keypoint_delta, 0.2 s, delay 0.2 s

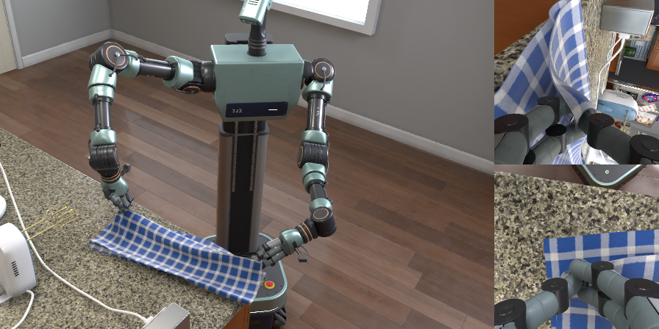R -351 1066 1288, 8 97 23, 92 2 -39, 0, tips 0 -4 145, 12 2 147, -12 8 147. L 91 1086 1088, -85 33 -41, -25 -94 -25, 0, tips 0 6 146, 12 -5 149, -12 2 146. Camera 2061, 3 56 83, 100 -6 0

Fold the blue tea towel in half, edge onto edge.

R501512505500497509508497505t500506498i500495498m500493497 L502504506500500500503508502t500487494i500515494m500507496
